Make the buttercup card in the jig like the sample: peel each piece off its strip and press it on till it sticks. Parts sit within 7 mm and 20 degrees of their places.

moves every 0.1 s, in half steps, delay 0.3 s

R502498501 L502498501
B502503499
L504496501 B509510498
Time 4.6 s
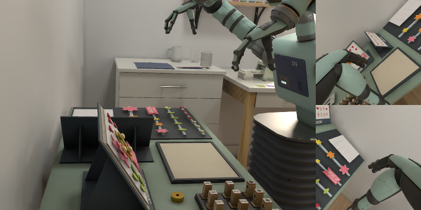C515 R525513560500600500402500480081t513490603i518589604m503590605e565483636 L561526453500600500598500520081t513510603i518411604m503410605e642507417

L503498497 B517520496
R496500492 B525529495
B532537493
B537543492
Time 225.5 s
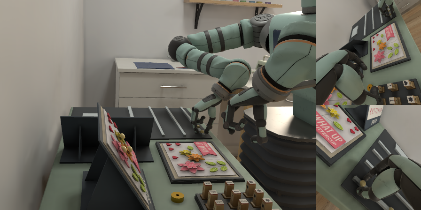C515 R540583494500600500401500487006t513526605i513552606m505537562e526528560 L542553398500600500559500419026t513487591i513435592m506464563e621484369

Rt500506498i501492497m500500498
Rt501507497i502491496m500500497
Rt501509497i502490497
Rm500500497
hold
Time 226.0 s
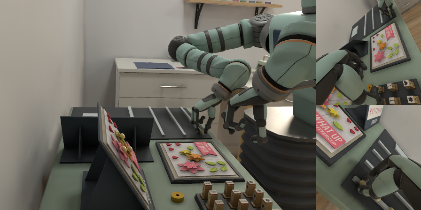C515 R540583494500600500401500487002t513528604i513548605m505537561e526528560 L542553398500600500559500419026t513487591i513435592m506464563e621484369

R502496501t501508498i501493497m500500497
R502490501t501505499i500496498
R503484503m500500498
R503474503
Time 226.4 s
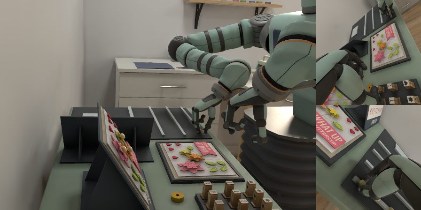C515 R540582494500600500401500487001t513529604i514548606m505537558e526528560 L542553398500600500559500419026t513487591i513435592m506464563e621484369

R502468501i500495499m500500501
R502478501
hold
hold
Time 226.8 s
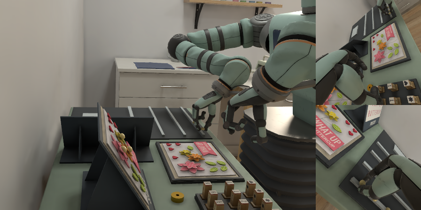C515 R540579494500600500401500487001t513529604i514548605m506537556e525526560 L542553398500600500559500419026t513487591i513435592m506464563e621484369

R497488482500498500500
R491482458500496500500
R481486429500494500500
R477494407498492499500e509522437
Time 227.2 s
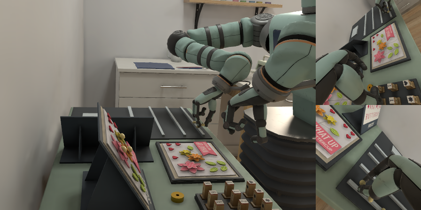C515 R540577494500600500401500487001t513529604i513549606m506537557e524523560 L542553398500600500559500419026t513487591i513435592m506464563e621484369

R474498397497492500500t501506499i501493498m500500499e514528431
R473498396499492502500t501507498e518522426
R473496396499492502500t501508498i501492497m500500498e521518423
R474496397497492500500t502509497i502491497m500500498e525514424
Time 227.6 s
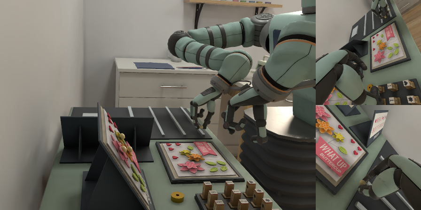C515 R535575476501600501402501482001t513529604i513549606m506537557e526525545 L542553398500600500559500419026t513487591i513435592m506464563e621484369

R474498397497490500500t502510497i502490497m500500498e529508422
R474496397497490503500m500501498
R477498410497492503500i501490496
R481502426496492502500e530486439
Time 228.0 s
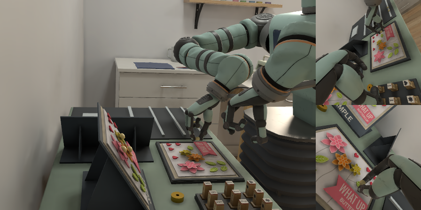C515 R529575453501600501403502476001t513529604i514548606m506537555e531527528 L542553398500600500559500419026t513487591i513435592m506464563e621484369

R487510450496494502500e521478457
R494518474e513482472
R498518490499498502500e507488485
R500510500e504492493
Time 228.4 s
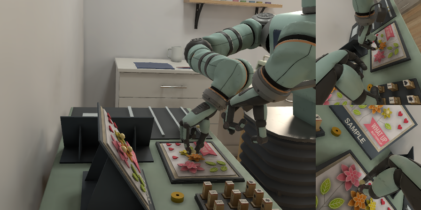C515 R524576434501600501404501471001t514529604i513547605m506538553e538524514 L542553398500600500559500419026t513487591i513435592m506464563e621484369

R500504503t500507498i501494498e501496498
Rt500504499i501497499m500499501
Rt500505499i501496499m500499502
Rt500507498i501495498
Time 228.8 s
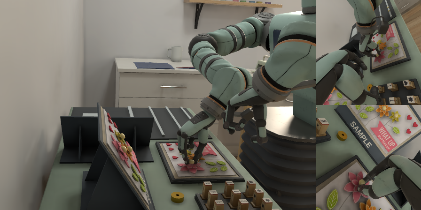C515 R524580431500600501405500470001t514529604i513547605m506538553e539522512 L542553398500600500559500419026t513487591i513435592m506464563e621484369

Rt500505498
Rt500502500i500498500m500500499
Rt500499500i500501500
Rt500499500i500502500
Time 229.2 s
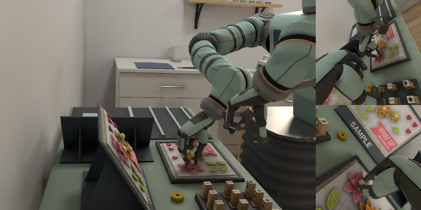C515 R524580431500600500405500469001t514529605i514548605m506537555e539522512 L542553398500600500559500419026t513487591i513435592m506464563e621484369

Rt500498500i500503500
R503500503t500497500
Rt500496500i499504500
Rt500496500i499504500
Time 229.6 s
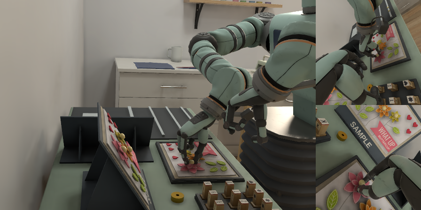C515 R523580431500600500405500469003t514528605i514548605m506537554e539522512 L542553398500600500559500419026t513487591i513435592m506464563e621484369

Rt500496500i499504500
Ri499504500
Rt501497501i500503501
Rt501497501i500503501
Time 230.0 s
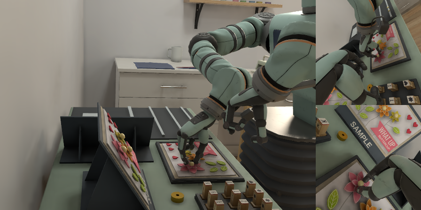C515 R524580431500600500405500470006t514525604i513551605m506537554e539522512 L542553398500600500559500419026t513487591i513435592m506464563e621484369

Rt499501500i500501500m500500508
R500492503t499506499i500496499m500500507
R500486503t499510498i501492498m500500502e497484497
Rt500509498i501492498m500500497e498484499
Rt499497501i499504501m499500502
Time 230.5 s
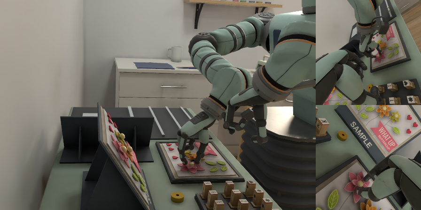C515 R524579431500600500405500470008t514524604i513553605m506536558e539522512 L542553398500600500559500419026t513487591i513435592m506464563e621484369

Ri499507502
R503496503m500500504
Rt500502500i500499500m500500502
Rt500506500i500496500
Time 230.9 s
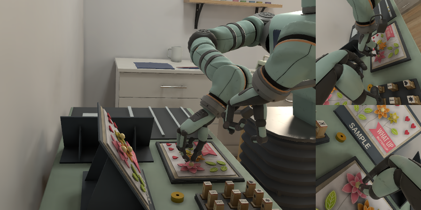C515 R523578431500600500405500470000t513530604i513549604m505536559e538519512 L542553398500600500559500419026t513487591i513435592m506464563e621484369

hold
Rt500505500i500496500
Rt500505500i500495500
Rt500505500
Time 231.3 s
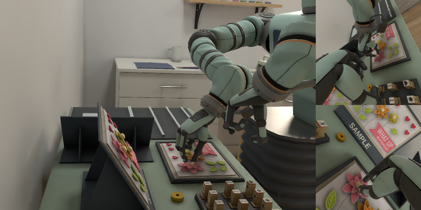C515 R523578431500600501405500470001t512530605i513550605m505536562e538519512 L542553398500600500559500419026t513487591i513435592m506464563e621484369

Ri501495500
R503500503t500503499
R503504503t501508497i502492497m500500498e501494496
R502504501t501506498i501493498m500500497e502488494
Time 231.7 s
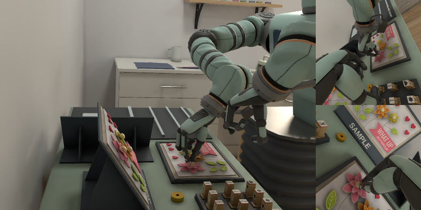C515 R524578431500600501405500470000t512535605i514546606m505536562e538519512 L542553398500600500559500419026t513487591i513435592m506464563e621484369

R500504503t501510497i501490496e502490494
Rt501512497i501489496m500500497e503496497
Rt502511496m500500497
Rt502509497i502490497
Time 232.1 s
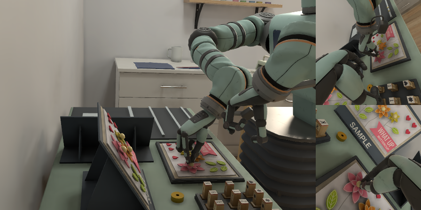C515 R524579431500600500405500470000t512536605i514544606m505536560e538517511 L542553399500600500559500419026t513487591i513435592m506464563e621484369

Rt502511496i502489496m500500497
R500500503
R502488504t501505498i501494498m501500500
R504474511t501495499i500504499m500500504
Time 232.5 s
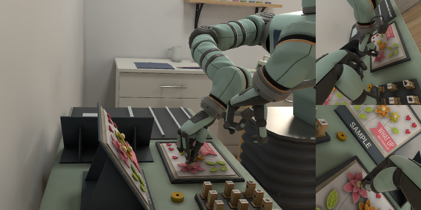C515 R524579431500600500405500470000t512537605i514544606m505537557e538517511 L542553398500600500559500419026t513487591i513435592m506464563e621484369

R509470536500502500500t501488500i499512500m500500506
R515476565500506500500t500488500i498510500m500500505
R518486584500506500500t500491500
R521492593500506500500
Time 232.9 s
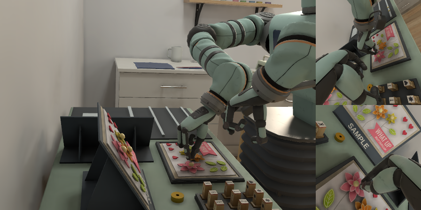C515 R524576433500600500405500470000t512534604i514546605m505536558e537515512 L542554398500600500559500419026t513487591i513435592m506464563e621484369

R521496596501506498500m500500501
R519498595501506498500
R519498595501508498500
R521498596501508498500
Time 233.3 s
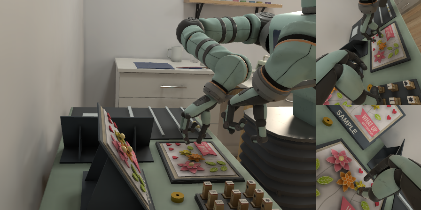C515 R527574451500600499403499474009t513524604i513554606m506536562e529511525 L542553399500600500559500419026t513487591i513435592m506464563e621484369

R522498597503506500500
R521498596503506500500
R521498596503506500500
R519498595501508498500
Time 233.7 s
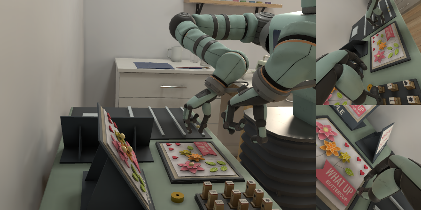C515 R531574471500600499402500479009t513524604i512554606m506536563e524508540 L542553398500600500559500419026t513487591i513435592m506464563e621484369

R521498596501508498500
R521500593503506500500
R515510575503504500500
R512520554501504498500
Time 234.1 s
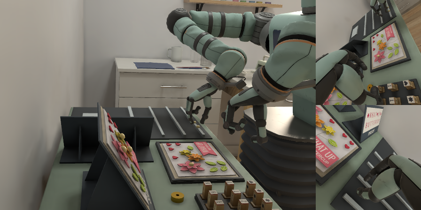C515 R535574492500600499401500483009t513524604i512554606m506536563e523504554 L542553398500600500559500419026t513487591i513435592m506464563e621484369

R508516528
R504504508
hold
hold
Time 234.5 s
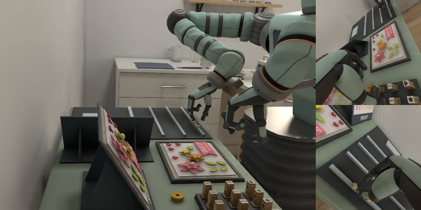C515 R538577506501600500401501486009t513524604i512554606m506536563e523506568 L542553399500600500559500419026t513487591i513435592m506464563e621484369

R503504497500500503500
R502512491
R502520494
R501524498
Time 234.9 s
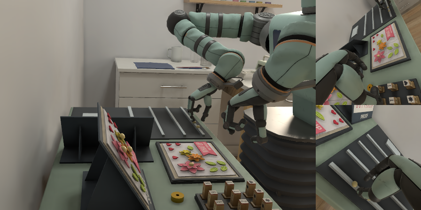C515 R538578506500600500401500486009t513524604i512554606m506536563e523506567 L542553398500600500559500419026t513487591i513435592m506464563e621484369

R502516501
R503504503
hold
hold
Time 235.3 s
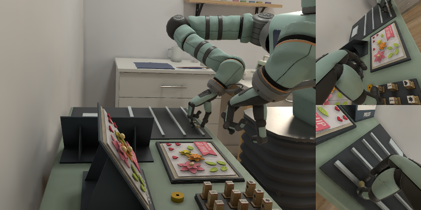C515 R538582505500600500401500486009t513524604i512554606m506536563e523510565 L542553398500600500559500419026t513487591i513435592m506464563e621484369

Rt500502500i501496499
Rt500505500i501493500
hold
Rt500504500
Rt500504500i500499499
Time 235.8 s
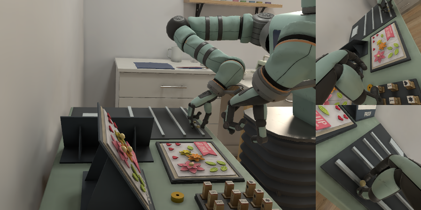C515 R538582505500600500401500486007t513525604i513553605m506536563e523510565 L542553398500600500559500419026t513487591i513435592m506464563e621484369

Rt500502499i501495498
Rt500505498i501491497m500500498
Rt501508497i502488496m500500497
hold
Ri502490497m500500497
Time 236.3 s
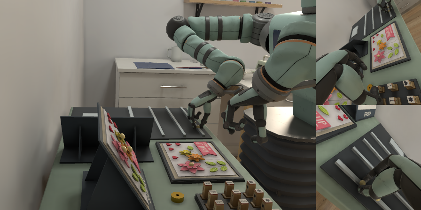C515 R538582505500600500401500486002t513528605i513550606m506536563e523510565 L542553398500600500559500419026t513487591i513435592m506464563e621484369

Rt501507498i501492498m500500497
Rt500504499i500495499
Rt500503500i500496499m500500497
R502492501
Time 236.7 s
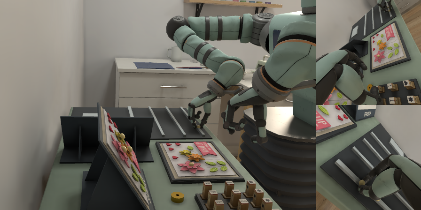C515 R538582505500600500401500486001t513529604i514547605m506537559e523510565 L542553398500600500559500419026t513487591i513435592m506464563e621484369

R502484501t501504499m500500499
R502474501m500500501
R502468501
R502478501
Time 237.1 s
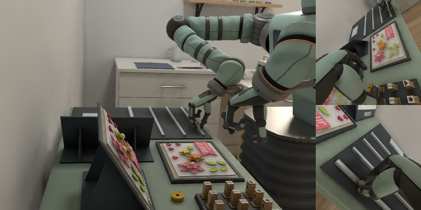C515 R538582505500600500401500486002t513528605i513548606m506537556e523510565 L542553398500600500559500419026t513487591i513435592m506464563e621484369

hold
hold
R499488483
R495482459
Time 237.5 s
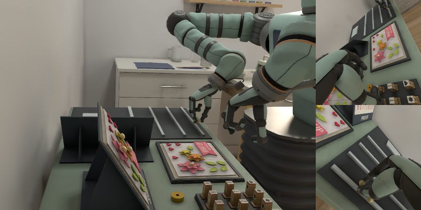C515 R538577505500600500401500486002t513528604i513548606m506537557e523506565 L542553398500600500559500419026t513487591i513435592m506464563e621484369

R491486430
R487492407i501495498
R483496399t500505498i501494498
R483498399t500506498i501493498m500500499
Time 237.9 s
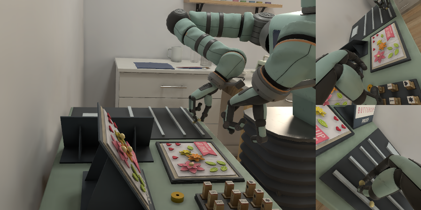C515 R537575498500600500401500486002t513528604i513548606m506537557e523504557 L542553399500600500559500419026t513487591i513435592m506464563e621484369

R483496399t500508498i501493498m500500498
R484496398t501508498i502492497
R484496398t501509497i502491496m500500498
R485496401i501491497
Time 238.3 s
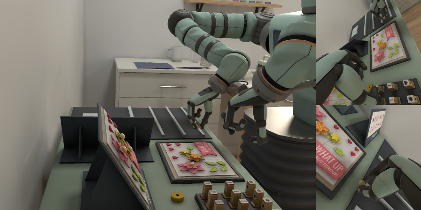C515 R533575476500600501401500486001t513528604i513547606m506537556e525506539 L542553398500600500559500419026t513487591i513435592m506464563e621484369

R486498412m500501498
R487502426t500504499
R491510448t499498502i499505501m499500509
R496516471t500499501i500501500m499499509
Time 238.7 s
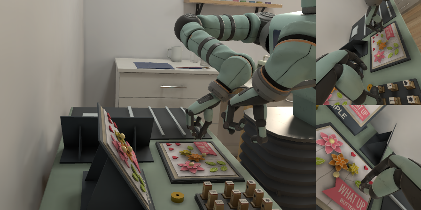C515 R530575456500600501401500486000t513533603i515542604m506537554e529509526 L542553398500600500559500419026t513487591i513435592m506464563e621484369

R499516489t500498501i499505501
R498512499t500500501m500500502
hold
R503500503
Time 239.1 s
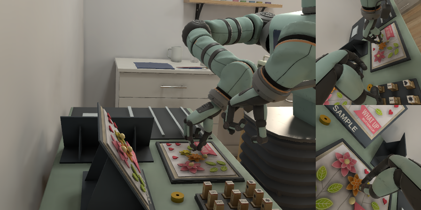C515 R528578443500600501401500486000t513532604i514544604m505536561e534514517 L542553398500600500559500419026t513487591i513435592m506464563e621484369

hold
hold
Rt500499500
hold
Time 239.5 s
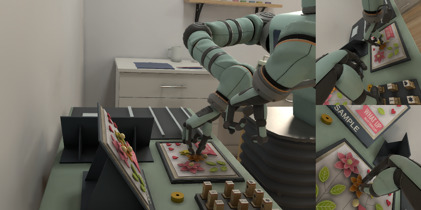C515 R528579443500600500401500486000t513532605i513547605m505537562e534515517 L542553398500600500559500419026t513487591i513435592m506464563e621484369

hold
R502496501
hold
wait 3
R502490504t500496500i499504500
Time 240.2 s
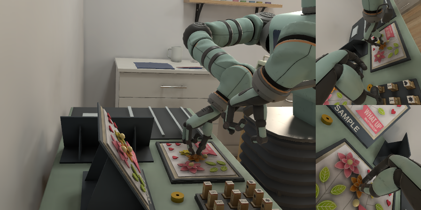C515 R528579443500600500401500486000t512532605i513547605m505537562e534514516 L542553398500600500559500419026t513487591i513435592m506464563e621484369

R502486504500498500500t500492500i499508500
R503488503499486502500
R506494502497472503500
R506496505496466502500
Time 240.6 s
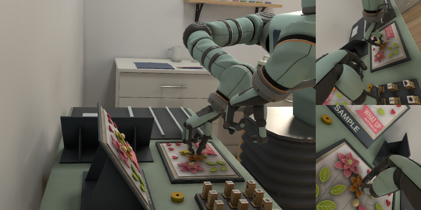C515 R528578443500600500401500486000t512531605i513548605m505537562e534514517 L542553398500600500559500419026t513487591i513435592m506464563e621484369

R508496506496466502500
R506496505496466502500
R506498505496466502500
R505498504497466503500
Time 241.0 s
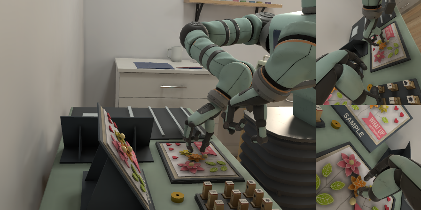C515 R529577443499600498406498466009t512524605i513555605m505537562e531515523 L542553398500600500559500419026t513487591i513435592m506464563e621484369

R505498504497466503500
R506496505496466502500
R506496505496466502500
R507498504496466502500
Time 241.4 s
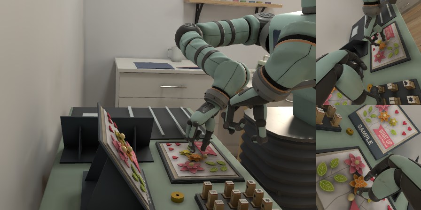C515 R530577444497600496416495446009t512524605i513555605m505537562e529516528 L542553398500600500559500419026t513487591i513435592m506464563e621484369

R507498504496466502500e492498525
R506496505496466502500e493494523
R506496505496466502500e493494523
R506498505496466502500
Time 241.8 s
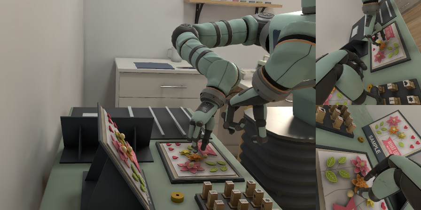C515 R531577444497600492433492426009t512524605i513555605m505537562e526517535 L542553398500600500559500419026t513487591i513435592m506464563e621484369

R505498504496466502500
R505496504496466502500
R506496505496466502500
R506498505497466503500
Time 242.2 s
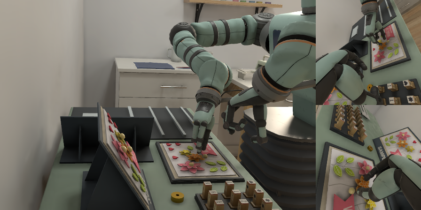C515 R532577445498599489455489411009t512524605i513555605m505537562e525516540 L542553398500600500559500419026t513487591i513435592m506464563e621484369

R506498505497466503500
R506498505496466502500
R506498505497466500500e504446480
R506496505497466503500e507438470
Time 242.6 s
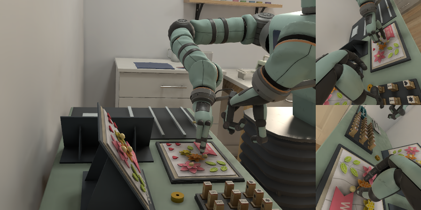C515 R533577445499599486479486403009t512524605i513555605m505537562e524512542 L542553398500600500559500419026t513487591i513435592m506464563e621484369

R503494503496470505500e502486491
R504496501497480500500
R505498504
hold
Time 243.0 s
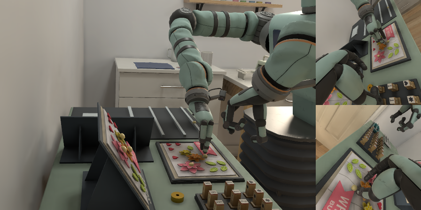C515 R534577446502599484505484401009t512524605i513555605m505537562e525502540 L542553398500600500559500419026t513487591i513435592m506464563e621484369

hold
hold
hold
R503504503500500503500
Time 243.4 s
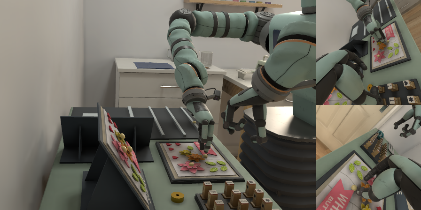C515 R534577446503598483514483403009t512524605i513555605m505537562e524505541 L542553398500600500559500419026t513487591i513435592m506464563e621484369

R503510503
R503510500499500502500
R503506500
R507502498
R510498498
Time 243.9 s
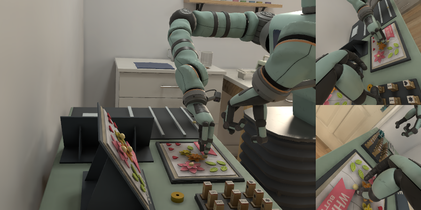C515 R534578446502599483514483402009t512524605i513555605m505537562e524505540 L542553398500600500559500419026t513487591i513435592m506464563e621484369

R510498495
R510498495
R510498495
R510500498
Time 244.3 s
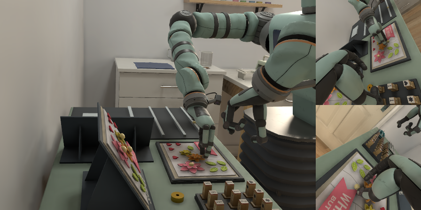C515 R534580444502598483514483403010t512524605i513555605m505537562e525506538 L542553398500600500559500419026t513487591i513435592m506464563e621484369

R510500498
R508498499
R504496501
R503492503t502501500
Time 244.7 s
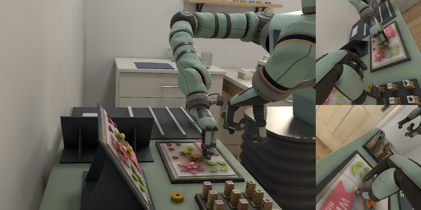C515 R536580443502598483514483403010t512524605i513555605m505537562e525506537 L542553398500600500559500419026t513487591i513435592m506464563e621484369

R502484504
R502478504
R503482503
R503492503
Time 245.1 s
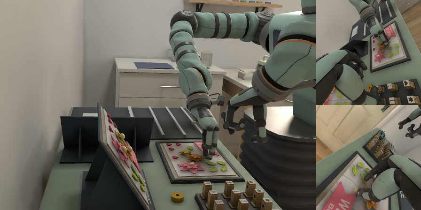C515 R536580443502598483514483403010t512523605i513555605m505537562e525506537 L542553398500600500559500419026t513487591i513435592m506464563e621484369

hold
hold
R503492503
R502488504
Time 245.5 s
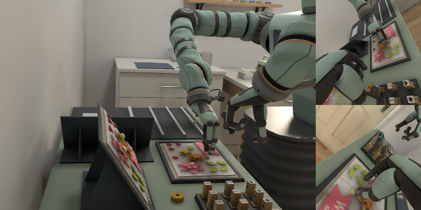C515 R536577443502598483514483403009t513524605i513555605m505537562e525504538 L542553398500600500559500419026t513487591i513435592m506464563e621484369

R504486511
R506486518
R507488529
R507492535
